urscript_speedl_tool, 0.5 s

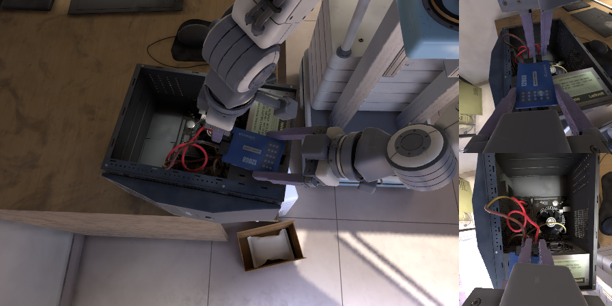R -46 518 230, -18 98 6, 33 0 95, 13. L 40 530 187, -72 65 26, 34 0 94, 69. Camera 728, -5 94 34, 100 5 0

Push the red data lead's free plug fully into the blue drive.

speedl(in_tool([-0.006, -0.001, 0.001, 0.00, 0.00, 0.00]), a=5) # right
rq_move(255) # right
speedl(in_tool([0.000, 0.000, 0.000, 0.00, 0.00, 0.00]), a=5) # left
rq_move(67) # left
